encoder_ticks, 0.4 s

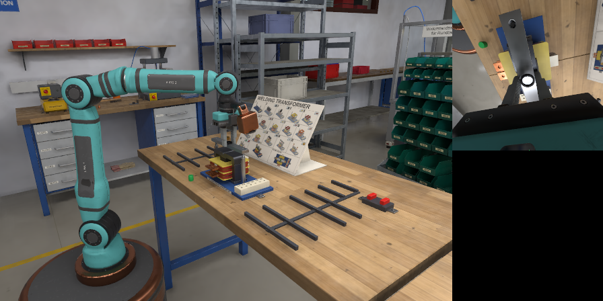R joints 54 -2 94 0 88 51, 404 -463 152, 0 0 -100, 97 -25 0, 30. Base. Camera -443 -1233 495, 70 65 -31, 67 -74 -3
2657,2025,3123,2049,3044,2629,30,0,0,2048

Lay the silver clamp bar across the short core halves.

2657,2025,3143,2050,3024,2628,20,0,0,2048
